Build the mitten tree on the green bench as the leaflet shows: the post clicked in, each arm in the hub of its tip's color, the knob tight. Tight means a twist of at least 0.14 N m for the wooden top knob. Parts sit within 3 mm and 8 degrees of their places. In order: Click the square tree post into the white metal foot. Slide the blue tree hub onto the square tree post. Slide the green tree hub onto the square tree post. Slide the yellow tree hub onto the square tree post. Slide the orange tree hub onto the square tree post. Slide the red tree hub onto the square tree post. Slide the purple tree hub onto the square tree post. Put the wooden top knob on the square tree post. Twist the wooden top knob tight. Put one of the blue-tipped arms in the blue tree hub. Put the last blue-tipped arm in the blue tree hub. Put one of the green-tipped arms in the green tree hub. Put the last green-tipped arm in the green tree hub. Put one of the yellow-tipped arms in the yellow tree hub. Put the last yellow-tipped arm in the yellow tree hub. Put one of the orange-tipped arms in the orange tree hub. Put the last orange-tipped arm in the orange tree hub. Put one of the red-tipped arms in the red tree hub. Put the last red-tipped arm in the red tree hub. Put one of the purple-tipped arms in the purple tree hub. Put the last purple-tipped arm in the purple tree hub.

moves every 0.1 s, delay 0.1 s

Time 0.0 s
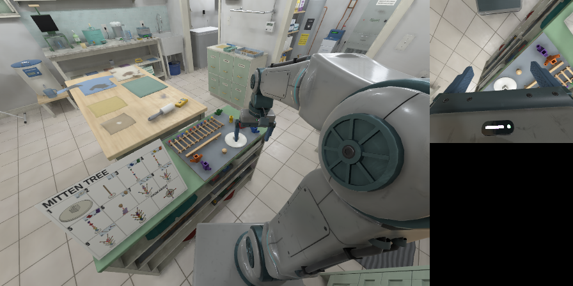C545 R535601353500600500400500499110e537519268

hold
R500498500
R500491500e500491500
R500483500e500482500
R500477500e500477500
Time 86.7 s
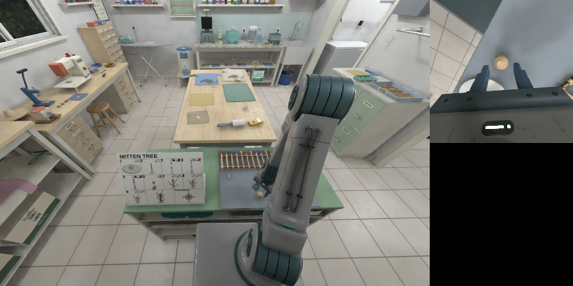C545 R561685336500600500435500576046e555540322

R500527499
R500521499
R500513500500500500460
R500506500500500500460
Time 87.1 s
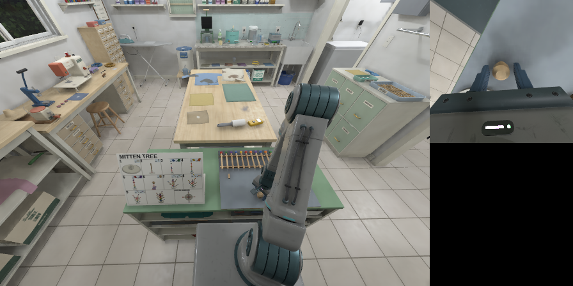C545 R560694336500600499435500576039e558548330

R500502500501500500461
hold
R500499500
R500492500
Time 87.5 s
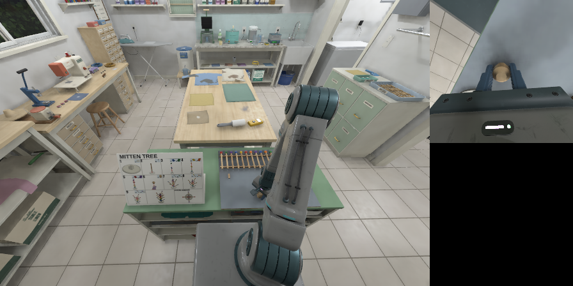C545 R560695336500600500435500576031e559548330

R500484500499499500500
R500473502499496501500
R500464505498491502500
R500454512496478504500
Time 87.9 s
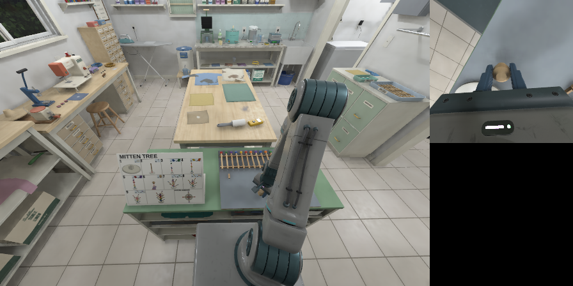C545 R560684337499600499430500571031e556539321

R501446518495465507500
R503443521495457509500
R506444521496454510500
R509445519499453510500
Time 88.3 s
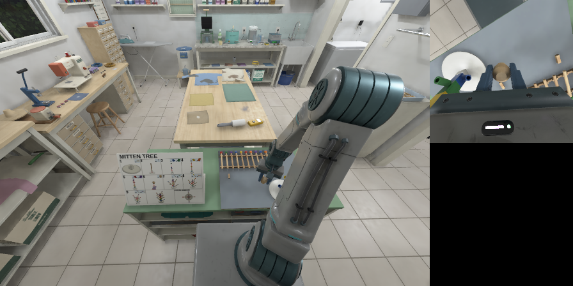C545 R561664344492599491405495529031e556531307

R512444516501454511500
R517441510504454510500
R523439504507455508500
R528440498509456506500
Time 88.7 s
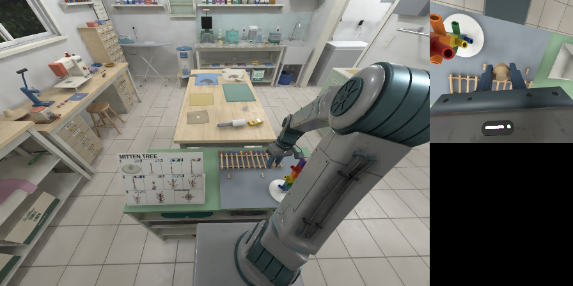C545 R567640350486598487409482463031e557526294

R533444494510457503500
R538452491510457500500
R541461488510458497500
R540474488509461495500
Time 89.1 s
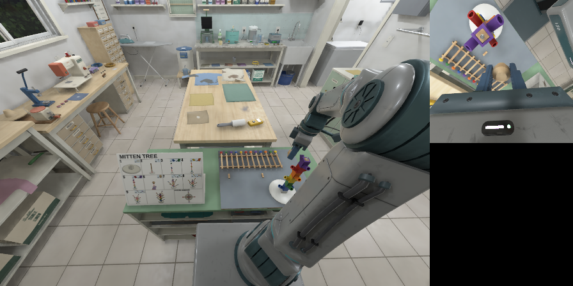C545 R584616346491599495456491411031e550521280

R535486489506465493500
R524498493503475494500
R514505496502486496500
R506506498501494499500
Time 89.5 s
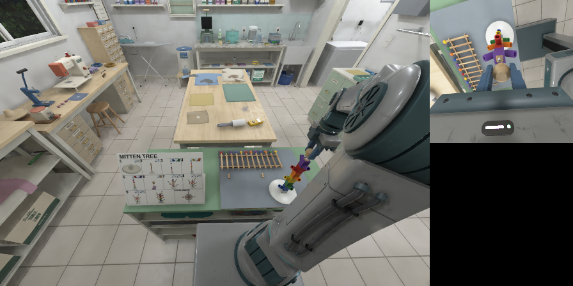C545 R595613343499600499490499401031e548520277

hold
hold
hold
R500501501
R501503503
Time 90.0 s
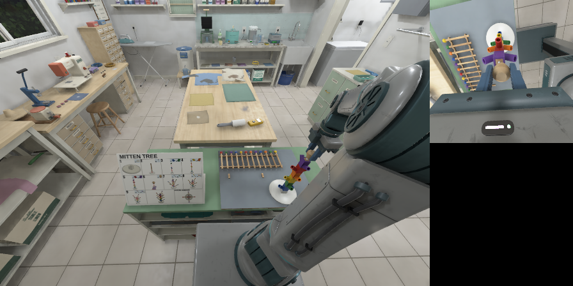C545 R595614343500600500493500400031e549520277

R501504504
R501505503501500500500
R500505501
R500505500
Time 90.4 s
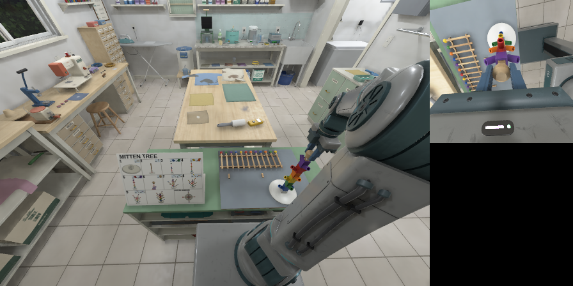C545 R596616344500600501493501400031e550521278

R500506500
R500508500
R500508500
hold
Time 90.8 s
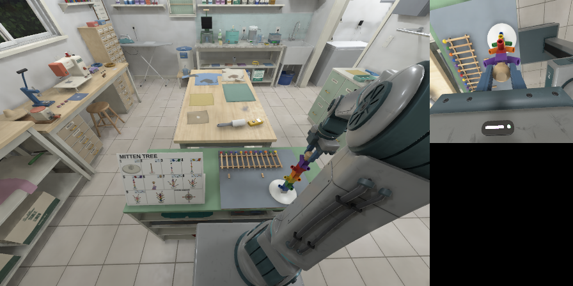C545 R596617344500600501493501400031e551521279

hold
R499503501500523501500
R499503501500545501500
R499503501500555501500
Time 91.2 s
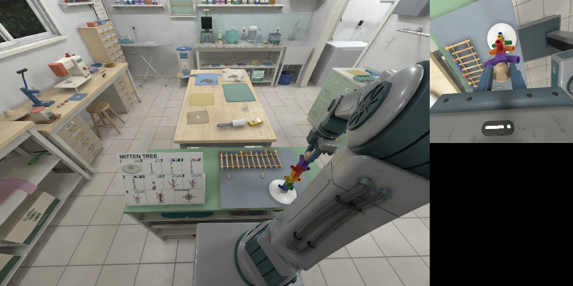C545 R596617344500600501463501407031e551521279

R499503501500556500500
R499503501500556501500
R500503501500556501500
R500503502500556501500
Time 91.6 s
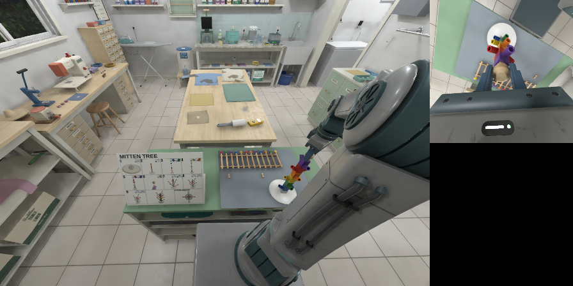C545 R596617344500600501411500454031e550521279

R500503502500556501500
R500503502500557501500
R500503502500557501500
R500503502500556500500
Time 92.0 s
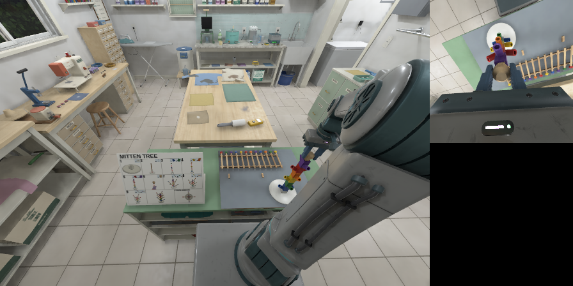C545 R596618344500600501406499534031e550521280

R501502502500556500500
R501502501500556501500
R501502501500556501500
R501502501500557500500e503500500
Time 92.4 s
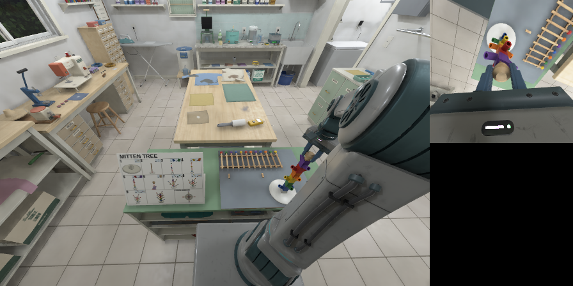C545 R596618344500600500469499595031e549521280

R501502501500557500500
R502502501500556501500
R501502501500556500500
R501502500500556500500
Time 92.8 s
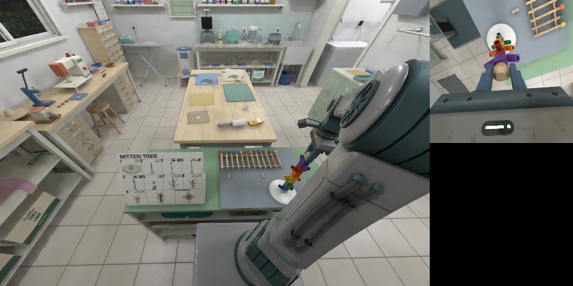C545 R596618344499600500548500588031e550521280

R501502500500556500500
R501502500500557500500
R501502500500557500500
R501502500500556501500
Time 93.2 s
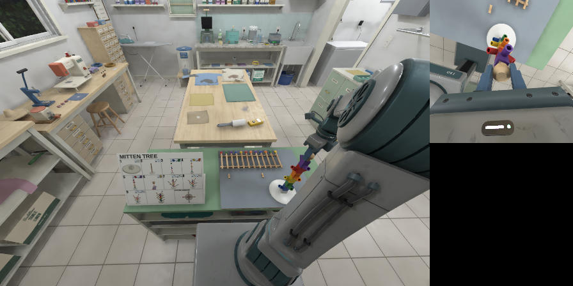C545 R596618344500600501597500525031e549521280

R501502500500552501500
R500502500500534500500
R500502500500514500500
hold
